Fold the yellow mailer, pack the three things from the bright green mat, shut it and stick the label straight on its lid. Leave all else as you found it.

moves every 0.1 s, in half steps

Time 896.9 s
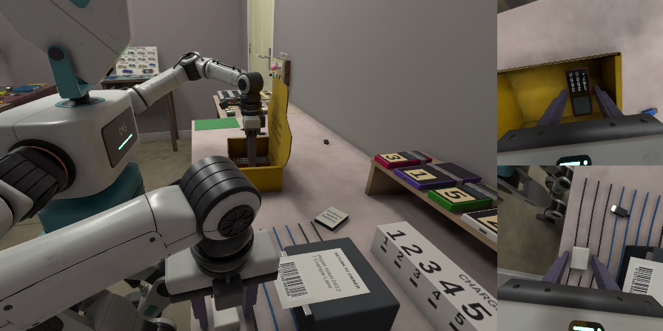C527 R489601313495598520597500524051e425546267 L500601448500600500492500600065e448527501

hold
R500500500500500500460
hold
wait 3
R499468502 L500466500
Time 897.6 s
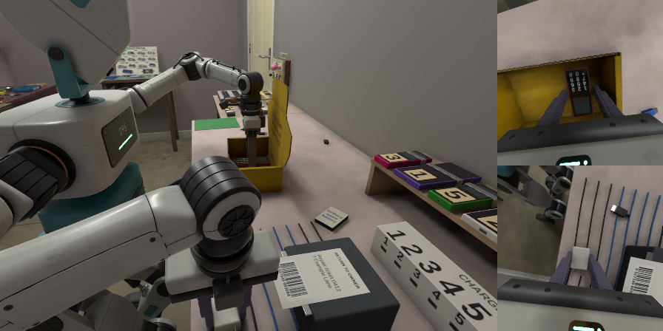C527 R488600313495598520597500524039e425546267 L500600448500600500492500600065e448527501

R502438509 L500430500
R503440542500502500500 L500408500e487462488
R504458578 L498406506e483460487
R505470595500504500500e540450530 L490422530
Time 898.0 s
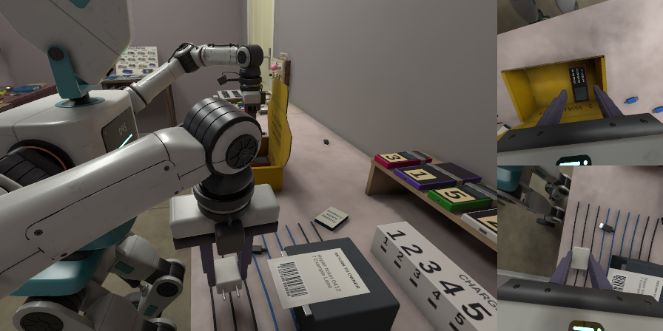C527 R489589325495598520597500523039e430540270 L500580449500600500492500600065e445519499

R506474599500506500500 L478446558
R505476601 L471470581
R506478599502504499500 L468484595
R506476599502506499500 L465490598e444514561
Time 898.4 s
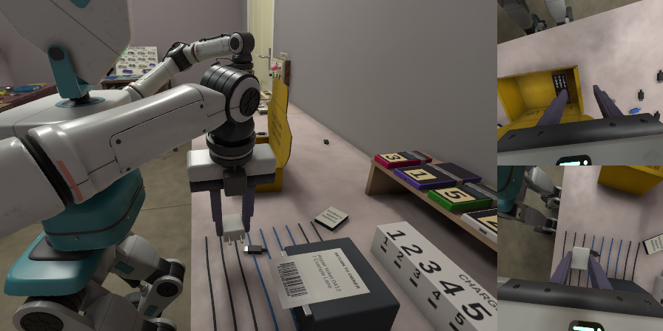C527 R491583347496598520598500519039e440530279 L493574468500600500492500600065e436519510

R506474599502506501500 L465490596e443514555
R506478599502504501500 L465490596e445518549
R506480599502504501500 L466490594e449522544
R508484600502506499500 L470490585e455520535
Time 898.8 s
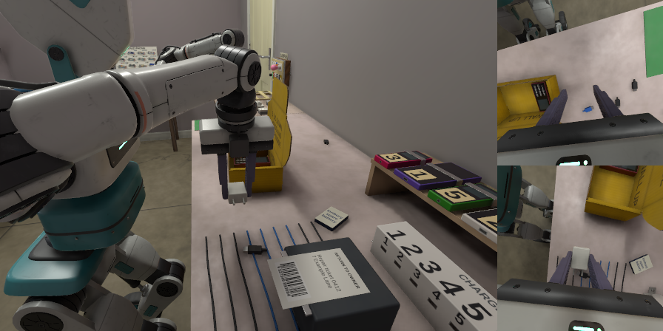C527 R492578369496598520599501515039e451520293 L486572489500600500492500600065e423524522

R508486600501506498500 L477492570
R506492599500504500500e533470575 L487496540
R505496601502504499500e530476579
R508498600502504499500e528484580 L500500500
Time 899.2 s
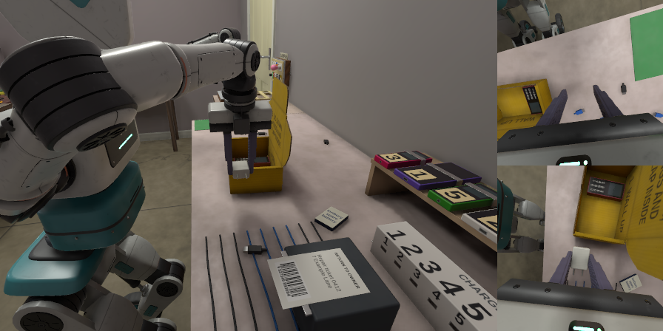C527 R493577392497598520599500512039e459514310 L483571496500600500492500600065e418526526

R506500599502504501500e525488584
R507500602501506498500
R507500602501506498500
R506500599502504499500
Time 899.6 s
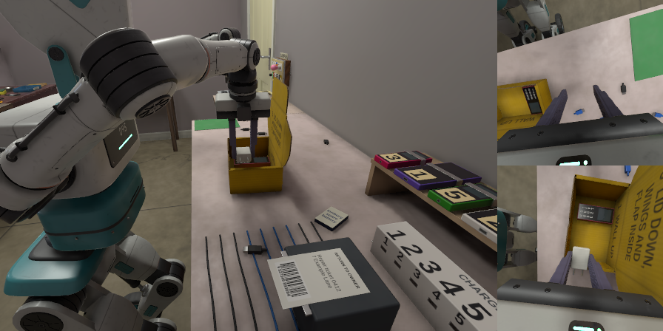C527 R495577415498598520600500508039e464512331 L483571496500600500492500600065e418526525

R507500597502504499500
R505498588500504500500
R503500571500504500500
R503500540
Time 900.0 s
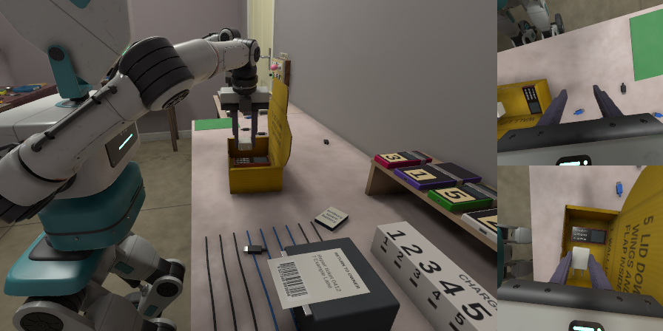C527 R496577433498598520600501505039e465514350 L483571496500600500492500600065e418526525

hold
hold
hold
hold
hold
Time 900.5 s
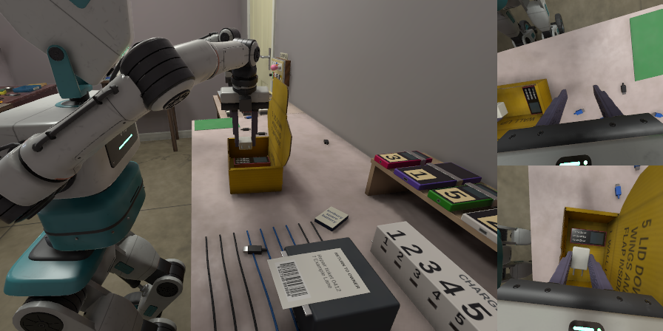C527 R496577433499598520600500505039e465515351 L483571496500600500492500600065e418526525

hold
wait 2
R498526499e502500494
R498552499
R499564498
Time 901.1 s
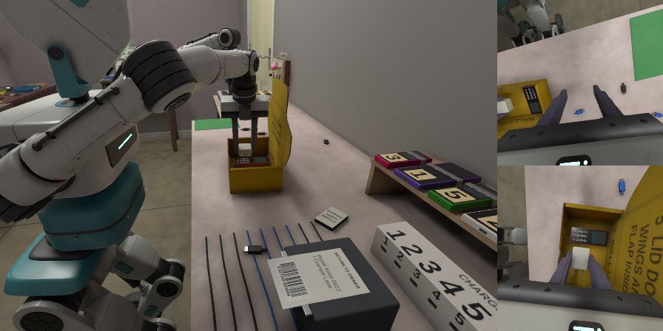C527 R496585433499598520600500505039e466515350 L483571496500600500492500600065e418526525

R501566498
R501562498
R500552500
R500540500
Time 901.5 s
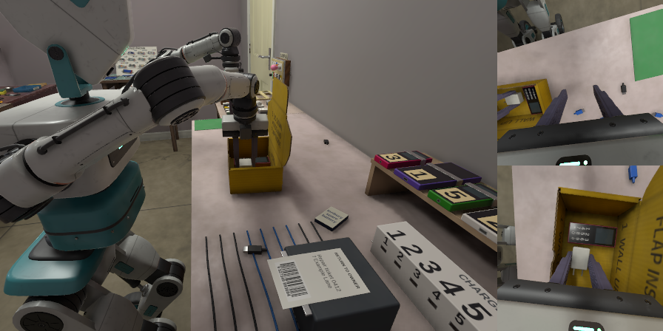C527 R496597433499598520600500505039e469520350 L483571496500600500492500600065e418526525

R500528500
R500514500
hold
hold
R500500500500500500513
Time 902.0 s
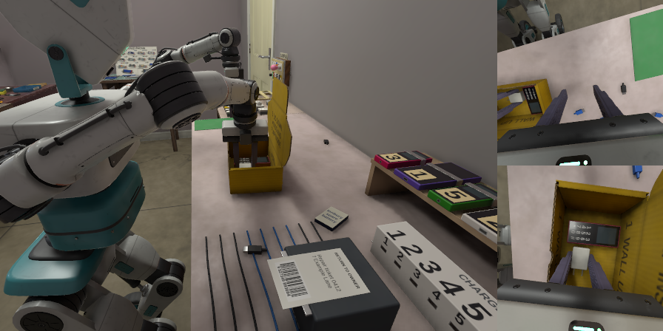C527 R496600433499598520600500505039e470522349 L483571496500600500492500600065e418526525

hold
hold
hold
R500494500
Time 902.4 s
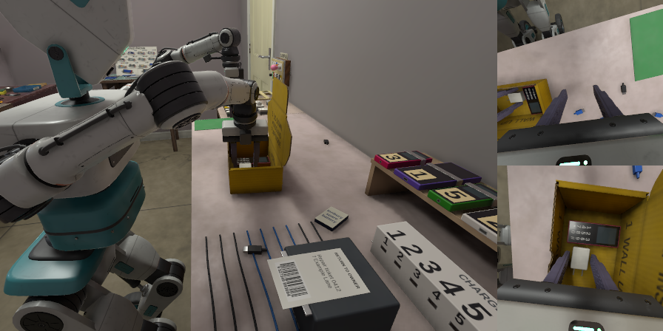C527 R496600433499598520600500505052e470522349 L483571496500600500492500600065e418526525

R500468500
R500436500
R500414500e479466502
R499410496500502500500e475462499
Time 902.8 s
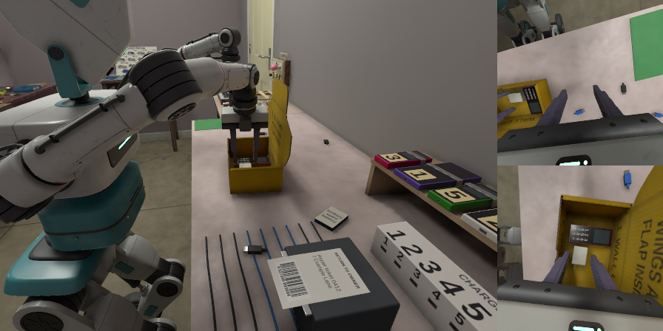C527 R496588432499598521600500505052e467517349 L483571496500600500492500600065e418526525

R493430471502508499500
R487458441502514499500
R485482417504518499500
R484498406504522499500
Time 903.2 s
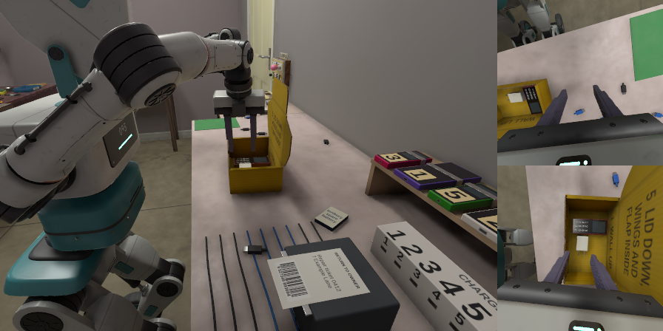C527 R493577421502597523600499495052e463510336 L483571496500600500492500600065e418526525

R481504403504522499500
R481504403504524499500e462490398
R492504402504526499500e456496403
R506506404504526499500e460506410
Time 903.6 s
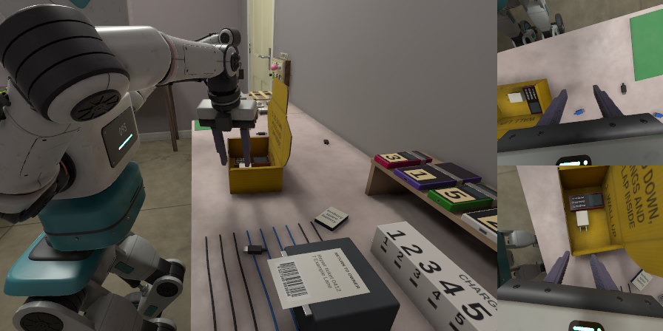C527 R490578399509596526597498476052e455508312 L483571496500600500492500600065e418526525

R535508418505528497500e473514432
R563508436505528497500e488518459
R583510456504526499500e506518487
R593510472504524499500e517514507
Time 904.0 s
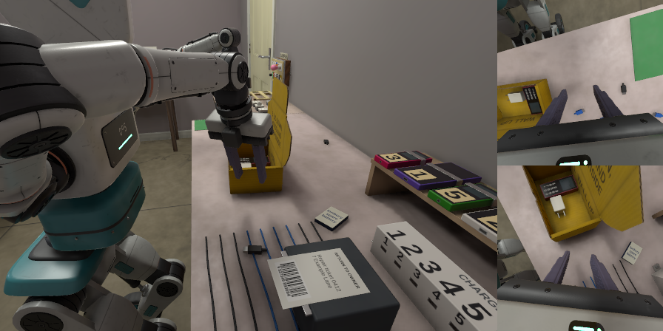C527 R502580384516595528590498456052e452512302 L483571496500600500492500600065e418526525

R598508477505524497500
R597506479505524497500
R597506481503524497500
R598508481504522495500
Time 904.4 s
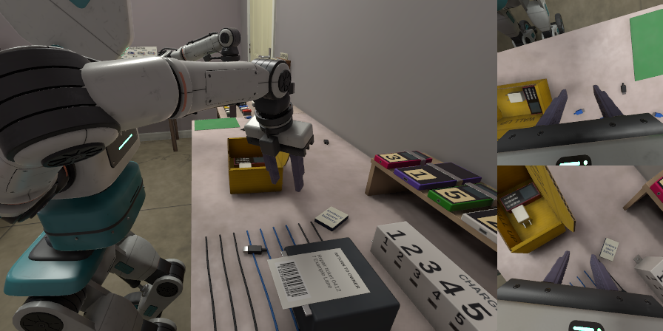C527 R524581379522593528580499440052e458516306 L483571496500600500492500600065e418526525

R599508479505522495500
R595506478505524497500e528516535
R583504483505522497500
R568504487504516495500
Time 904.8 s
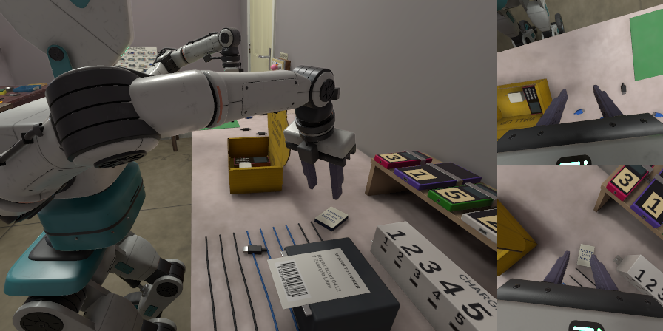C527 R545583375528592527569501427052e464520313 L483571496500600500492500600065e418526525

R539502492501508496500
hold
hold
hold
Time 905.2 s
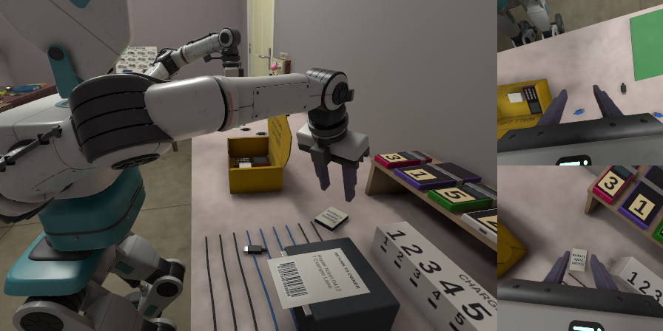C527 R550583374530591527566500425052e466522315 L483571496500600500492500600065e418526525

R498518499500502500514
R498536499
R499542498
R497542497
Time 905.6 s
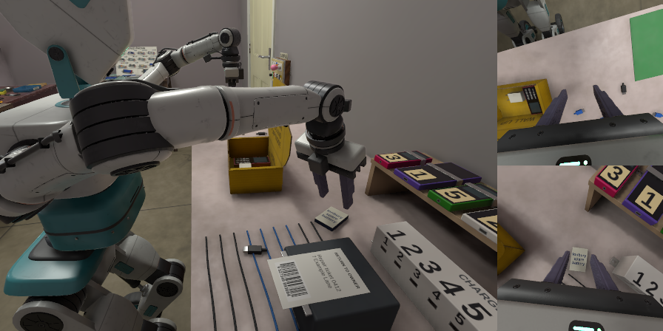C527 R549589374531592526565500424053e466524314 L483571496500600500492500600065e418526525

R499540498
R499538498
R498538499
R500534500
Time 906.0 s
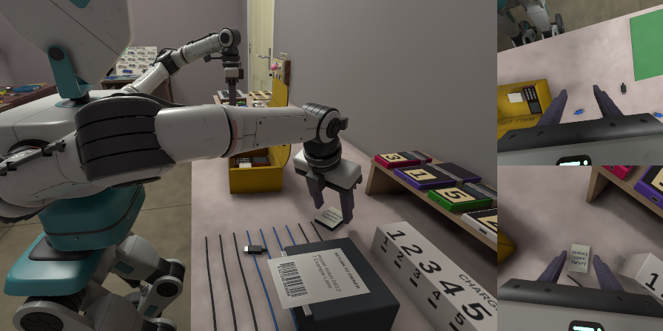C527 R549598373531591526565500424066e467527313 L483571496500600500492500600065e418526525

R500520500
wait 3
R500500500500500500497
hold
hold
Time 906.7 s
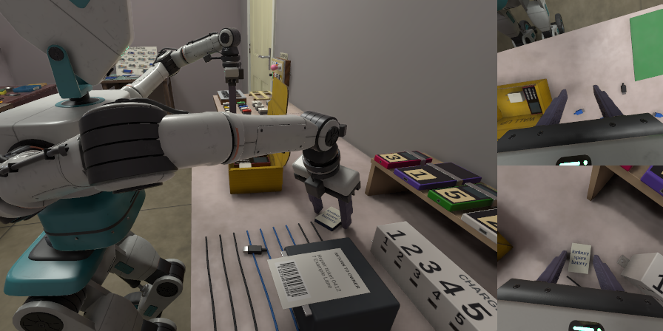C527 R549601373531591526565500424066e468528312 L483571496500600500492500600065e418526525

hold
R500500500500500500497
hold
R500500500500500500497
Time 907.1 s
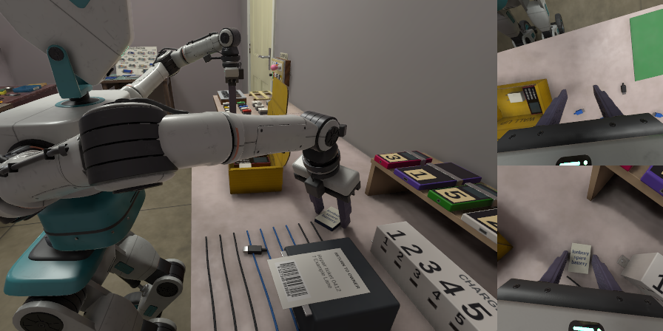C527 R549601373531591526565500424060e468528312 L483571496500600500492500600065e418526525

hold
R500500500500500500497
hold
R500500500500500500497
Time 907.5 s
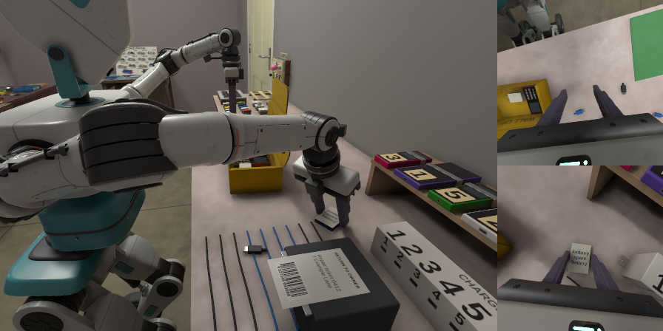C527 R549601373531591526565500424054e468528312 L483571496500600500492500600065e418526525

hold
R500500500500500500497
hold
R500500500500500500497
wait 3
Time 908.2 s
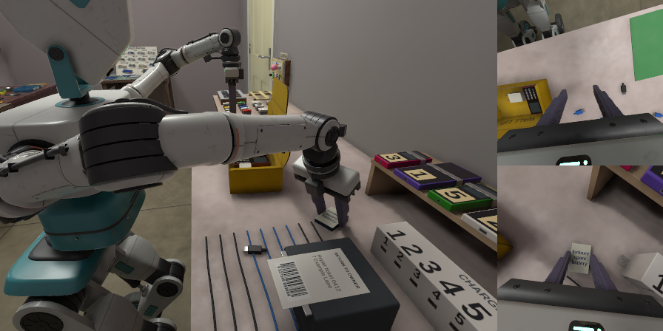C527 R549601373531591526565500424048e468528312 L483571496500600500492500600065e418526525

R500468500
R492440500500502500500e485468502
R461438498500508500500
R427456493500514500500e456458457
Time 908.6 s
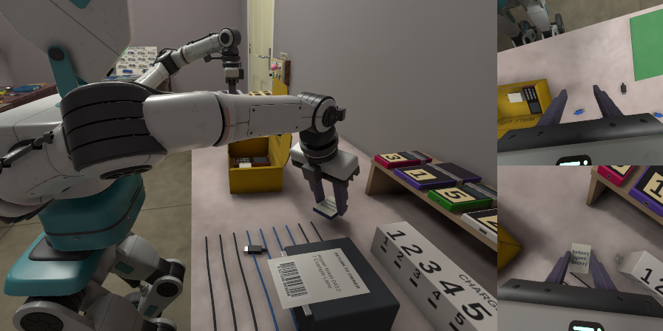C527 R545591373531591525563500423048e464522311 L483571496500600500492500600065e418526525

R411466490500516500500e451468445
R407470491500516500500
R407472491499518502500
R405472493501518502500e452478462
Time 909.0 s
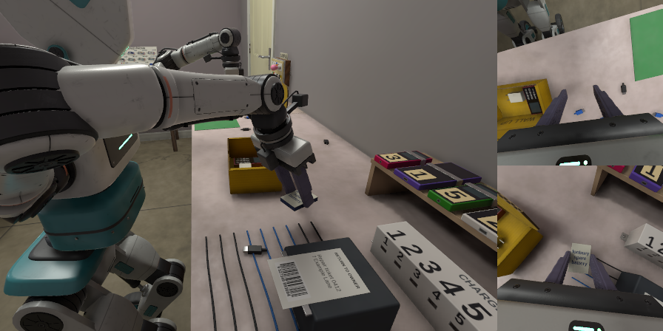C527 R525584371535591521553499415048e452514300 L483571496500600500492500600065e418526525

R405472497501518502500e458486466
R411474509499520502500e464478486
R431478541499522502500
R457482573499524502500
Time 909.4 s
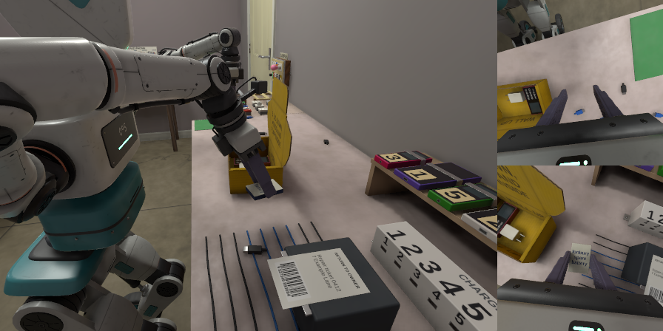C527 R506578374538591516539500408048e445508298 L483571496500600500492500600065e418526525

R486492589499522502500
R507498595499518502500
R515500597500518500500e530476610
R517500598500516500500e524482610
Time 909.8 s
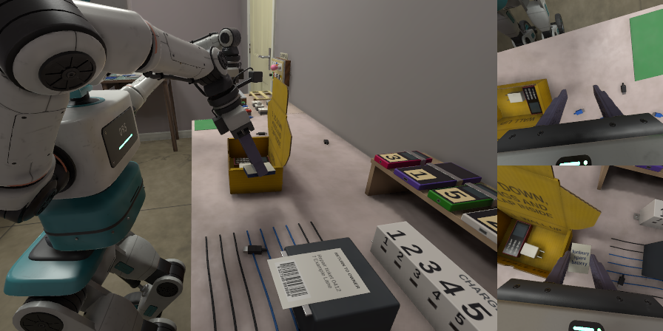C527 R506577395539591509523499403048e451500321 L483571496500600500492500600065e418526525

R517500598502516501500e520494609
R518500594502516499500
R517500583502514499500
R513500568501512498500
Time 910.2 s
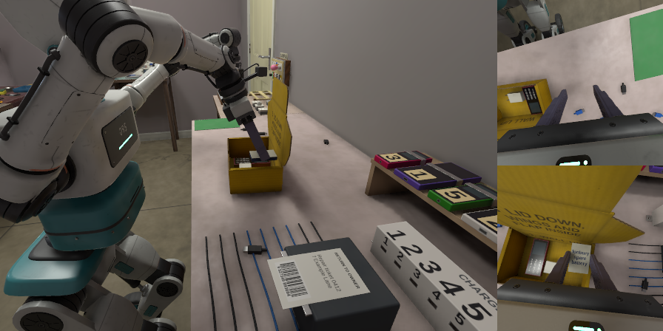C527 R510577416540592504511500401048e455501344 L483571496500600500492500600065e418526525

R506500537
R501498511
hold
hold
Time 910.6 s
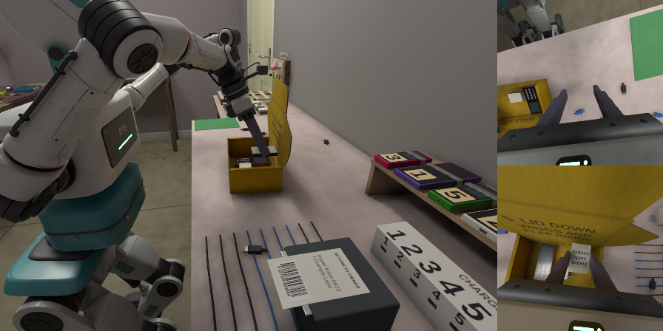C527 R510577421541591503508500400048e455502350 L483571496500600500492500600065e418526525

R502528499502500501500
R501554498
R500564500
R500564500
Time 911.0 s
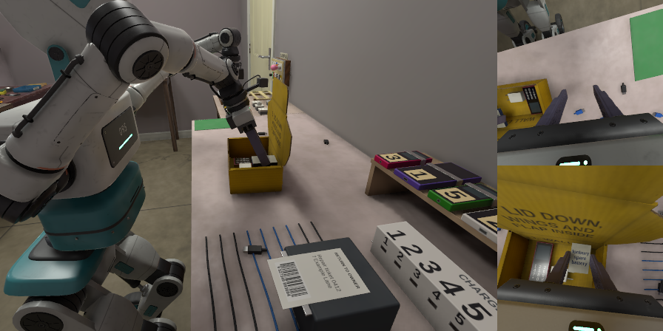C527 R511586420540591504508500400048e457504350 L483571496500600500492500600065e418526525

R498560499
R500552500
R500540500
R500528500
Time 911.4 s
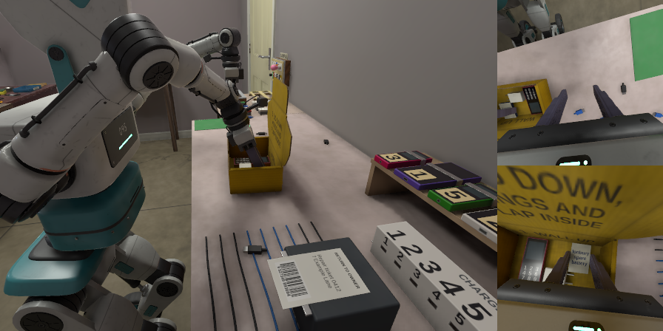C527 R510598420540591504508500400048e460508352 L483571496500600500492500600065e418526525

R500516500
hold
hold
R500500500500500500513 L511498497498516499475
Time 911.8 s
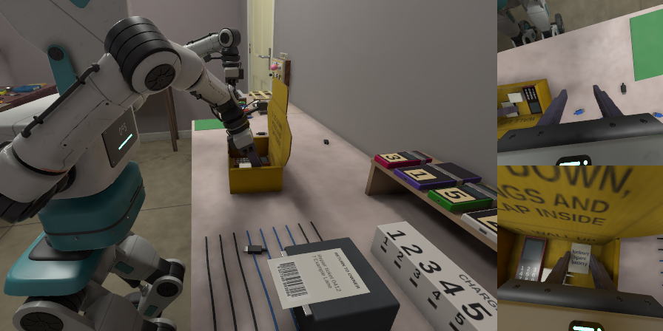C527 R510600420540591504508500400048e460508353 L483571496500600500492500600065e418526525

L522494494498530499500
L527492491498536499500
R500500500 L527492491499536498500
L525492492499536498500
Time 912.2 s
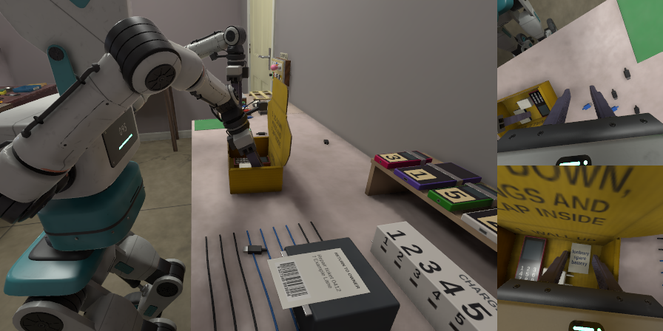C527 R510600420540591504508500400061e460508353 L489569494500600498517501598040e423525523

R500494500 L527492493499536498500
R500464500 L527494491499538498500e519490484
R500430500 L527492491498538499500
R500408500 L525490492498536499500
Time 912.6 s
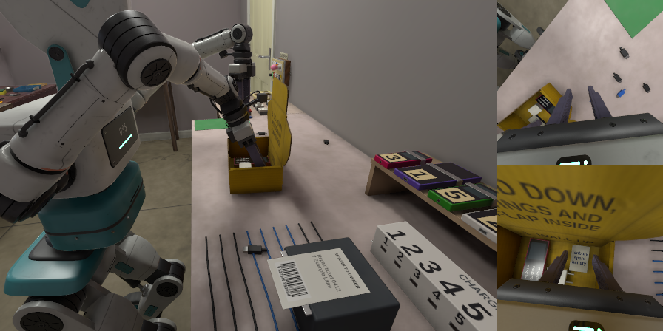C527 R510592420541591504508500400061e459506351 L495568492500600497545503589040e428524519

R499402498500498500500e475472485 L527494493497536497500
R487420480500486500500e476472460 L527494493497536497500
R473442462500472500500e482478429 L527492491499538498500
R466460451499466502500 L528492489499538498500
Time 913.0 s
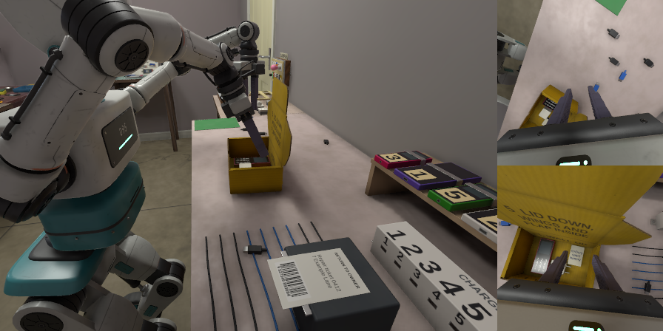C527 R507574416540591508519500402061e454500341 L501566491500600494569504573040e433524515

R464468451499464502500 L527492491499536498500
R466470451499462502500 L526492495498536499500
R466472449499462502500 L527492493498536499500
R464472449499464502500 L527494491499536498500
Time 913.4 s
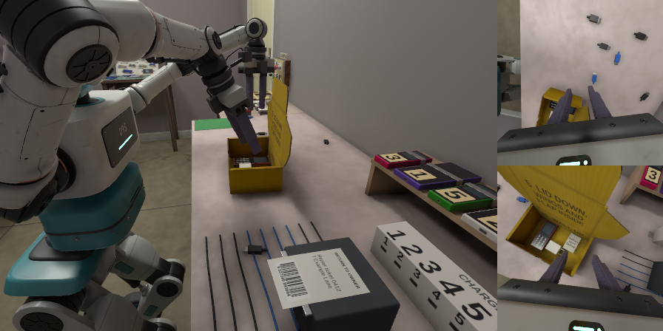C527 R499567405535591520547501412061e451501321 L507564489499600493586505550040e439524510

R464472451499464502500 L525494492499538498500
R469472454499462502500 L527492493499538498500e523492469
R477474456499462502500 L527492491499536498500
R488478459499462502500 L527492491499536498500
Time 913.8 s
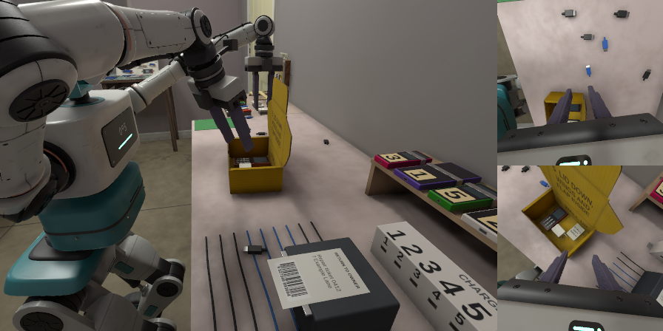C527 R493561394528591529570501429061e448506304 L513562487498600491597504523040e445523503

R501482465499462502500 L522496494499532498500
R518486474499464502500 L514498495500518500500
R530490481499464502500 L504498499500506500500
R544494485499462502500
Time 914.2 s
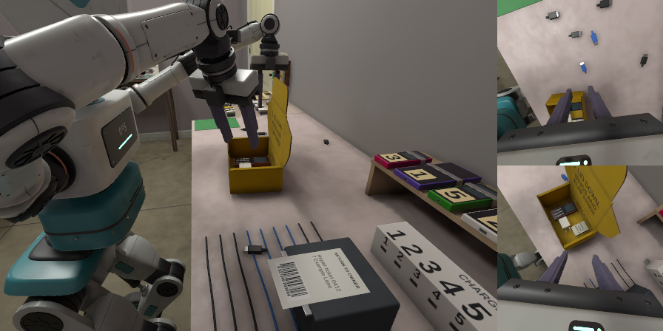C527 R496557388517592536588502452061e451513299 L516562486497600491600504508040e449523498

R555496490502462501500e529520516
R562500494500462500500
R568500496500462500500
R571500499500462500500
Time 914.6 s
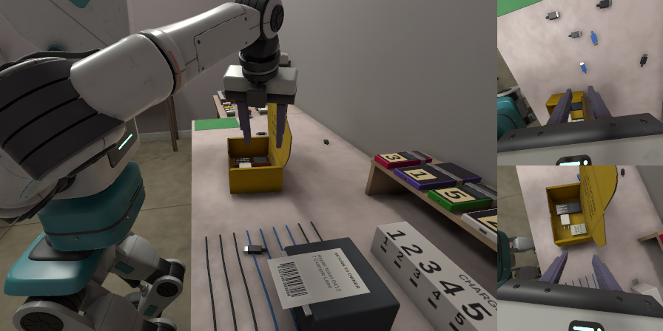C527 R509557386505592540598504480061e459518305 L516561486497600491600503508040e448523498

R571500497501464498500
R565500497501466498500
R555500496501472498500
R532500498501484498500
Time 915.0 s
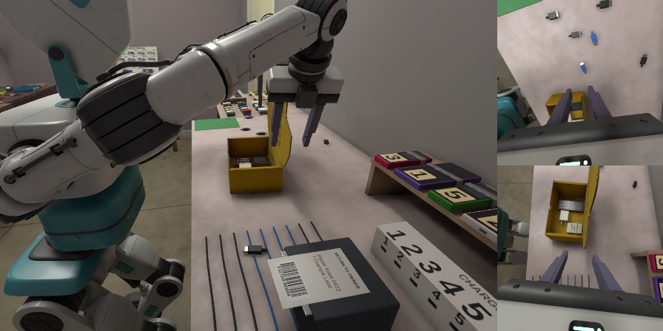C527 R523557385494591541600504506061e468522321 L516562486497600491600503508040e448523498

hold
hold
hold
R501512519498500499479 L503502480
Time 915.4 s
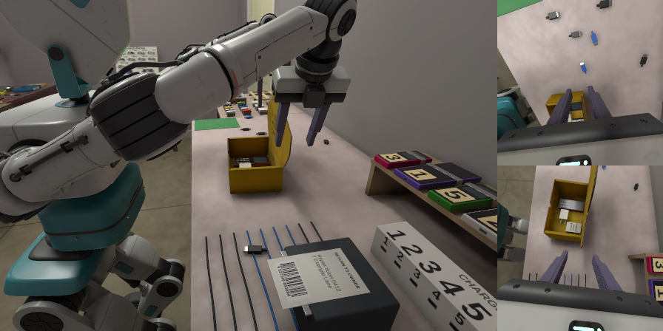C527 R524557385494591541600503508061e468522322 L516561486497600491600503508040e448523498

R500522537 L505504458
R499526543 L506504450
R498524539 L504504455
R498514524502500501500 L501502473
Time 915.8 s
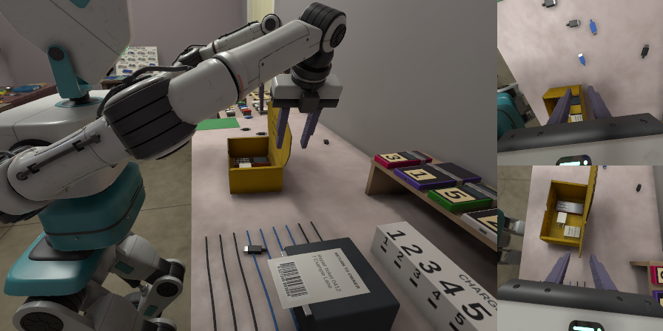C527 R524562394493592540600504508040e470524326 L517562476497600491600503508040e450523495

L500500492
hold
hold
hold
hold
